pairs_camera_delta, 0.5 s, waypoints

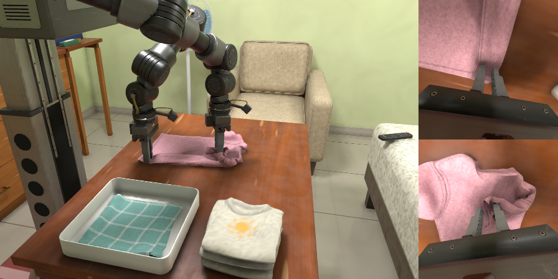R 32 27 1051, -1 94 34, 17 34 -93, 24. L -193 53 1021, 0 91 40, -15 40 -90, 14. Camera 510, 0 -90 -44

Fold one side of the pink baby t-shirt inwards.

R: position x=+1 y=-6 z=-3 | L: position x=+0 y=-12 z=-5 rotation rx=+0.2 ry=+0.0 rz=-0.1 grip=-1
